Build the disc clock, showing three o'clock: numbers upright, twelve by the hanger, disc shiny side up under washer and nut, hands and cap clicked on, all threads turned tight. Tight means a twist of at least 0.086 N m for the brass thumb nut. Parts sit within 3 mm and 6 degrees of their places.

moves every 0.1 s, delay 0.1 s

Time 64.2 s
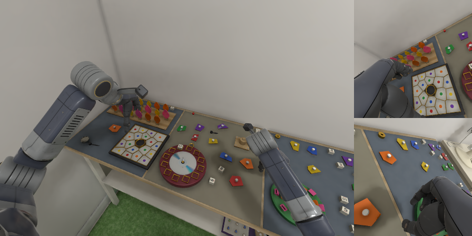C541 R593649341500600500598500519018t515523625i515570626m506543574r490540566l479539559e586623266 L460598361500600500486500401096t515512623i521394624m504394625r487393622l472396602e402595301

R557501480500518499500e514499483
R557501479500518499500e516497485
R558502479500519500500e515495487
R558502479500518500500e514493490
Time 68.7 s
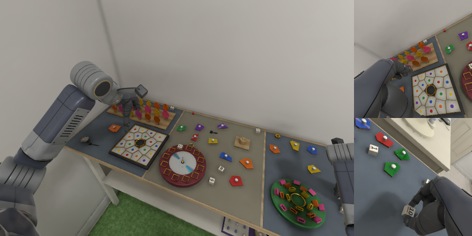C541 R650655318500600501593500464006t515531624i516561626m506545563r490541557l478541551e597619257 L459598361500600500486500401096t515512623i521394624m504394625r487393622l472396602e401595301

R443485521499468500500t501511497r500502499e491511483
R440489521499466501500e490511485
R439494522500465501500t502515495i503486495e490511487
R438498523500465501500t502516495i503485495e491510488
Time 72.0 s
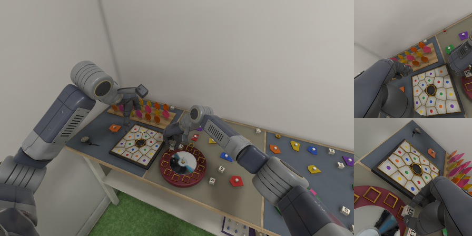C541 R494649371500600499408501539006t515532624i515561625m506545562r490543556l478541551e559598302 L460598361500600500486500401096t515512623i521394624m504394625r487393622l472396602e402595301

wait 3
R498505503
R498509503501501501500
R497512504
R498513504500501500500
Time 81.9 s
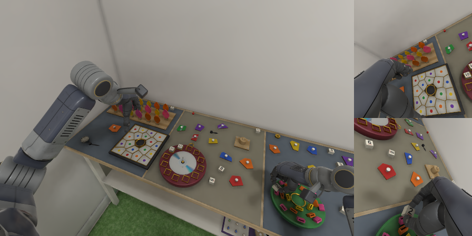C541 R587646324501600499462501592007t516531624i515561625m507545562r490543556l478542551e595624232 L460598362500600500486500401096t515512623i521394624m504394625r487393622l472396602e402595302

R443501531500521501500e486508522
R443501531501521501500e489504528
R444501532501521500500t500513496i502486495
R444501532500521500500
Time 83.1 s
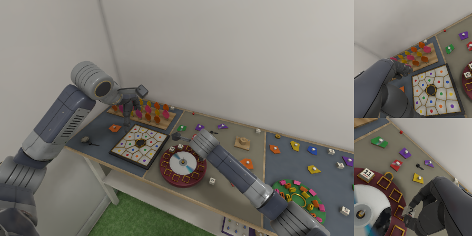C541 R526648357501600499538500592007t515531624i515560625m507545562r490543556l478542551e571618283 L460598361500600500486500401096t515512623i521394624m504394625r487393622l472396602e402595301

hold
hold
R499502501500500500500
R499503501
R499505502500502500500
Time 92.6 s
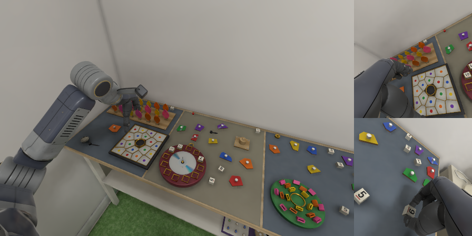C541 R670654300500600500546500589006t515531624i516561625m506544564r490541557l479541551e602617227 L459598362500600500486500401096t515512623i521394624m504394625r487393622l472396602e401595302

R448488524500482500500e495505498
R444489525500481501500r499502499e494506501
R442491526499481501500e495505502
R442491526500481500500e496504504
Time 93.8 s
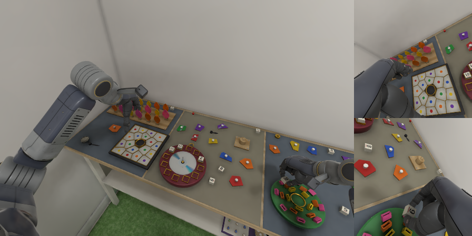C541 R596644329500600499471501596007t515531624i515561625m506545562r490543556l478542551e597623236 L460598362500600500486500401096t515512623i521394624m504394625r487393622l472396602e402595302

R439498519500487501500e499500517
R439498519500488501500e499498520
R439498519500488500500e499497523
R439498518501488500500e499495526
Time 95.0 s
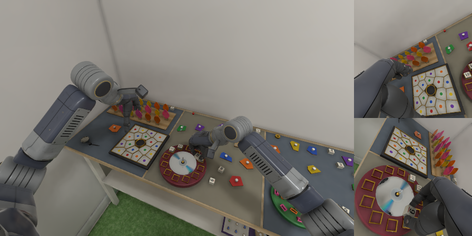C541 R517640352501600499421501562007t515531624i515561625m506545562r490543556l478542551e586611282 L460598361500600500486500401096t515512623i521394624m504394625r487393622l472396602e402595301

R443508522501486501500e468486528
R447514520501487501500
R458518517500489501500
R471519513500492500500
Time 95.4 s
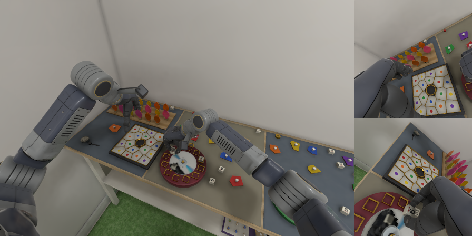C541 R493643360500600499410501544007t515531624i515561625m506545562r490543556l478542551e569604296 L460598361500600500486500401096t515512623i521394624m504394625r487393622l472396602e402595301

R484516509501495500500
R493512505
hold
R500504502
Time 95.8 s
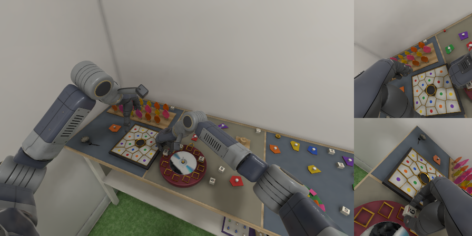C541 R487648362500600500408500538007t515531624i516561625m506545562r490543556l478542551e560602299 L460598361500600500486500401096t515512623i521394624m504394625r487393622l472396602e402595301

hold
hold
R499506503
R499510504500501500500
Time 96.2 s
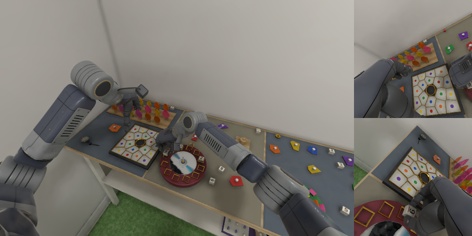C541 R487649362500600500408500539007t515531624i516561625m506545562r490543556l478542551e560603299 L460598361500600500486500401096t515512623i521394624m504394625r487393622l472396602e402595301

R498513504
R498515503499501500500
R499513502499501500500
R499509502t502512497i502489497
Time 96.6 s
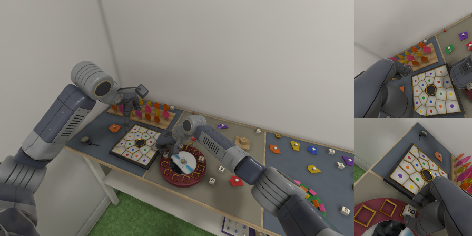C541 R487654363500600499408500540007t515531624i516561625m506545562r490543556l478542551e559604298 L460598361500600500486500401096t515512623i521394624m504394625r487393622l472396602e402595301

Rt500504499i500497499
R499505502500500500500t500499500i500501500
Rt500498500i500502500
Rt500497500i500503500
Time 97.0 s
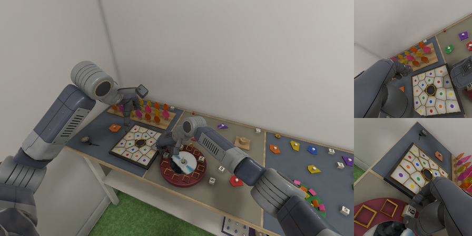C541 R487654363500600500408500540009t515530624i515562625m506545562r490543556l478542551e559605298 L460598361500600500486500401096t515512623i521394624m504394625r487393622l472396602e402595302

Rt500497500i500503500
hold
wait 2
Rt500499500
hold
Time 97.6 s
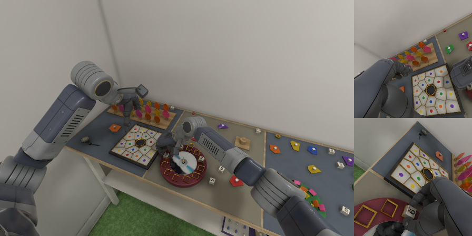C541 R487655363500600500408500540013t515527624i515565625m506545562r490543556l478542551e559605298 L460598361500600500486500401096t515512623i521394624m504394625r487393622l472396602e402595301

hold
R499498502
R500493502t501499500
R502487502500498500500i500501500m500499502r500499501l500499501
R505483499500494500500m500499506r500499502
R513481494500487500500i500502500r500498506l500499504e520494500
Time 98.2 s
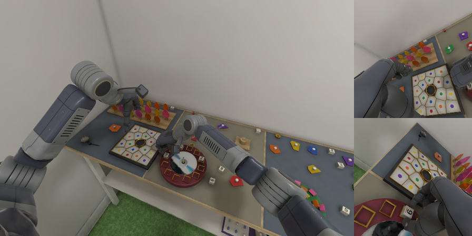C541 R487651363500600500408500539014t515526624i515565625m506545563r490543556l478541551e560604298 L460598361500600500486500401096t515512623i521394624m504394625r487393622l472396602e402595301

R521482489500479500500t500497500i500505500m500500504r500499504l501498505e523494499
R531486484499470500500m500500502r500499507l501499506e524494498
R538492479499463500500m500500502r500499505l500500503
R542498477500459500500m500500502r500499503l500500503
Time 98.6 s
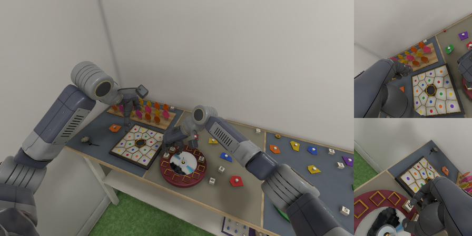C541 R497643357500600500400500510018t515524624i516570625m506544568r490541562l478539556e566601299 L460598361500600500486500401096t515512623i521394624m504394625r487393622l472396602e402595301

R542503476499458500500m500500502r500500502
R542508476499459499500m500500502r500500501
R542511477499459499500m500500502l501500501
R541512478499460500500m500500502e516495497
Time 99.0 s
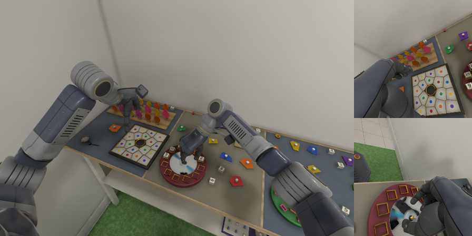C541 R515643346500600501413500451019t515523624i516571625m506544571r490540566l478539559e571599299 L460598361500600500486500401096t515512623i521394624m504394625r487393622l472396602e402595301

R539513480499463500500m500500502
R531515484499470499500m500500502
R522516489499478499500e513500496
R512513495499487499500m500500501e513497497
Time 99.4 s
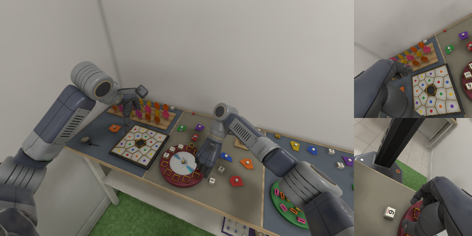C541 R531648337499600501450500414019t515523624i516571625m506544573r490540566l479539560e575598298 L460598361500600500486500401096t515512623i521394624m504394625r487393622l472396602e402595301

R504510499499494499500e511497496
R500507501
hold
hold
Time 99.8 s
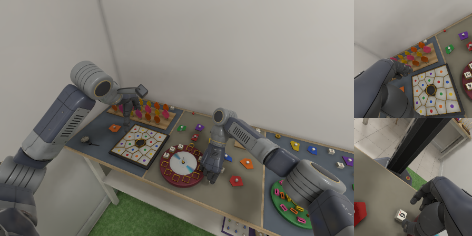C541 R535652335500600500461500408019t515523624i516571625m506543574r490540566l479539560e576596298 L460598361500600500486500401096t515512623i521394624m504394625r487393622l472396602e402595301

hold
hold
hold
R500502503
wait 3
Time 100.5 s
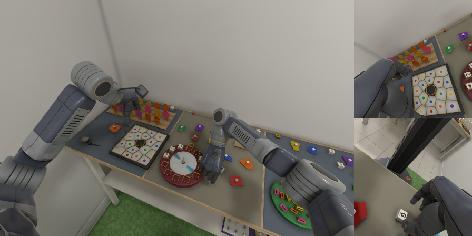C541 R535652335500600500461500408019t515523624i516571625m506543574r490540566l479539560e576596299 L460598361500600500486500401096t515512623i521394624m504394625r487393622l472396602e402595301

R499505503
R499508503
R499512502500500501500
R499516502t500503500i500497500
R499517502t500510500i500489500
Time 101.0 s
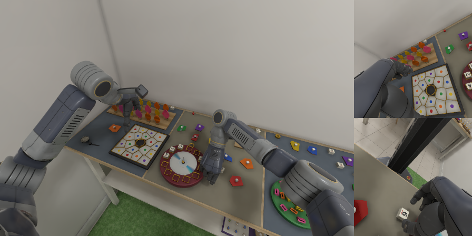C541 R535654335500600500461500408019t515523624i516571625m506543574r490540566l479539560e575597298 L460598361500600500486500401096t515512623i521394624m504394625r487393622l472396602e402595301

R499515502t500503500i500497500
R499511503i499499500
R499507503t500503500i500496500
R499504502t500503500i500496500
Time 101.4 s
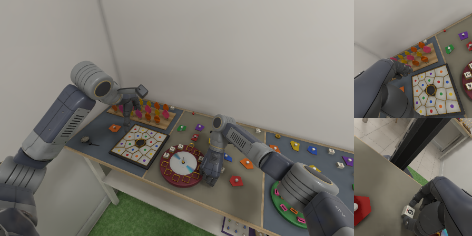C541 R535660336499600500461500408012t515528624i515566625m506544574r490540566l479539560e573599298 L460598361500600500486500401096t515512623i521394624m504394625r487393622l472396602e402595301

Ri500495500
hold
Rt500507499i501492498m500500499r500500499l500500499
Rt501513496i502487495m500500497r500500497l500500497
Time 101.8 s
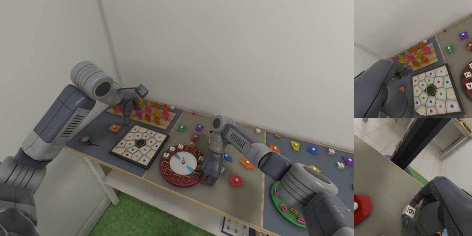C541 R535661336499600500461500408008t515530624i515563626m506544574r490540566l479539560e573599298 L460598361500600500486500401096t515512623i521394624m504394625r487393622l472396602e402595301

Rt501515495i503485494l501500497
Rt501515495i502486495m500500497r500500497
Rt501516495i502485495m500500497r500500497l501501498
Rm500500497l500500498
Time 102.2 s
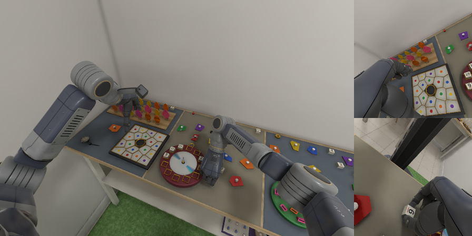C541 R535661335499600500461500408006t515531624i516561625m506544571r490540563l479539557e573599298 L460598361500600500486500401096t515512623i521394624m504394625r487393622l472396602e402595301

Rm500500497r500500497l500500498
Rm500500497r500500497l500500498
R499498502
R497494502500502500500m500500497r500501497l500501498
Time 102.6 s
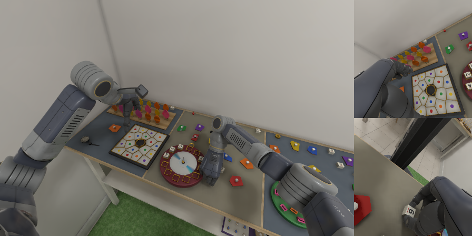C541 R535660335499600500461500408006t515531624i515561625m507544567r490540559l479540554e573599298 L460598361500600500486500401096t515512623i521394624m504394625r487393622l472396602e402595301

R492487503500508500500
R486483503500516500500m500500497l500501498
R479482503500526499500e520505488
R472485502500534500500m500501498r500501499l500501499e521510485
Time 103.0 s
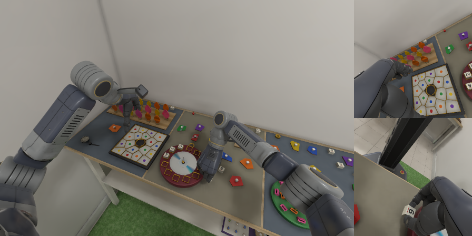C541 R531654336500600500445500416006t515531624i515561625m507544564r490541557l478541552e576599297 L460598361500600500486500401096t515512623i521394624m504394625r487393622l472396602e402595301

R467489502500538500500
R466492502499541500500
R465495502499542500500r499502499
R465497502500542500500
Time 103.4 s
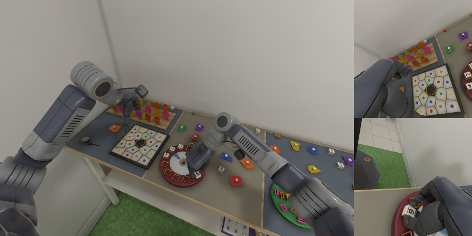C541 R517649336501600500408501460007t515531624i515561625m507545562r490542556l478542551e580604291 L460598361500600500486500401096t515512623i521394624m504394625r487393622l472396602e402595301

R466498502500542500500e509519478
R467499502500540501500e505515482
R472502502500533501500
R478504502500526500500
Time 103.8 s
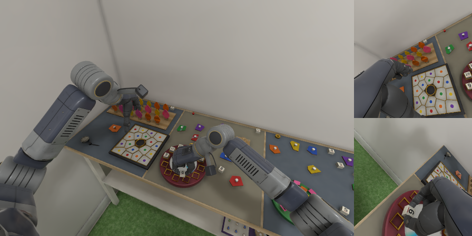C541 R503647336500600500402500519007t515531624i515561625m507545562r489543556l478542551e581612285 L460598361500600500486500401096t515512623i521394624m504394625r487393622l472396602e402595301

R486506502500516500500
R493507502500507500500
hold
R499503501500501500500
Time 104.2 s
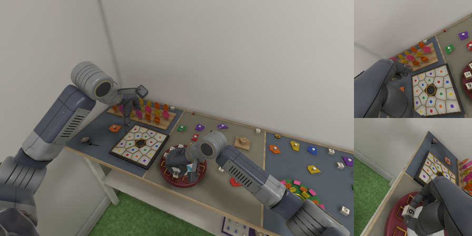C541 R498649336500600500408500538007t515531624i515561625m507545562r489543556l478542551e579615283 L460598361500600500486500401096t515512623i521394624m504394625r487393622l472396602e402595301

hold
hold
hold
hold
R499505502499500500500
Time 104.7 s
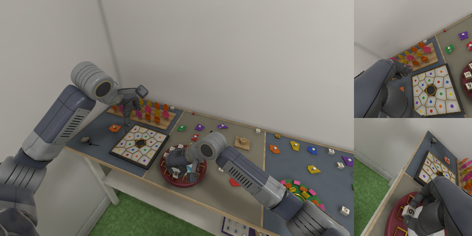C541 R498649336500600500408500539007t515531624i515561625m507545562r489543556l478542551e579616282 L460598361500600500486500401096t515512623i521394624m504394625r487393622l472396602e402595301

R499509502499501500500
R499513502
R499514502500501499500
R499511502
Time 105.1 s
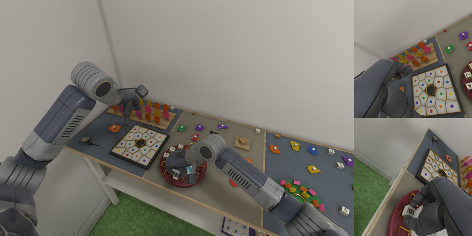C541 R498653337500600500408500540007t515531624i515561625m507545562r489543556l478542551e578617281 L460598361500600500486500401096t515512623i521394624m504394625r487393622l472396602e402595301

R499508501t502512497i502489497
Rt501504499i501496499
R499504501499500500500t500499500i500501500
Rt500498500i500502500
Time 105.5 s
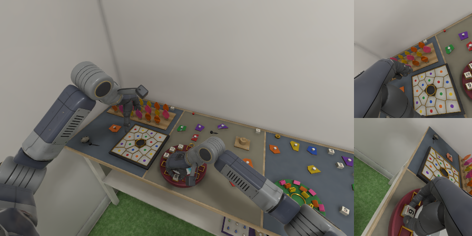C541 R498654337500600500408500540008t515530624i516561625m507545562r489543556l478542551e578617281 L460598361500600500486500401096t515512623i521394624m504394625r487393622l472396602e402595302

Rt500497500i500503500
Ri500503500
hold
Ri499502500
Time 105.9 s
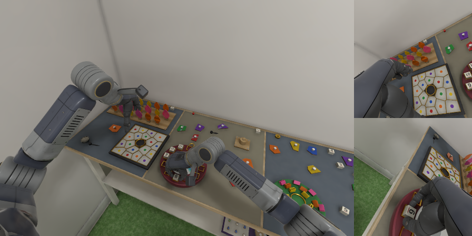C541 R498655336500600499408501540013t515527624i516565625m507545562r489543556l478542551e578617281 L460598361500600500486500401096t515512623i521394624m504394625r487393622l472396602e402595301

hold
R499501502
Rm500500502r500499502l500499501
Ri500501500m500499505r500498504l500499504
Rm500497506r501497505l500499503
Rm500500505r500499506l501499505
R499499502m500500503
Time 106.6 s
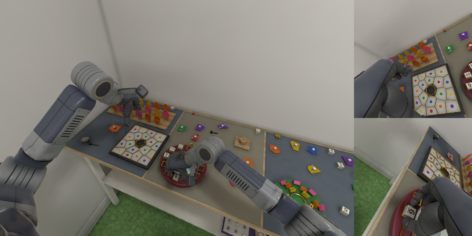C541 R498655337500600499408501540013t515527624i515567625m507544567r490541559l478541554e578617281 L460598361500600500486500401096t515512623i521394624m504394625r487393622l472396602e402595301

R499496502t500499500m500500502r500500504l500500503
R499494501m500500502l500500502
R499494501m500500502r500500502
R499494502m499500502
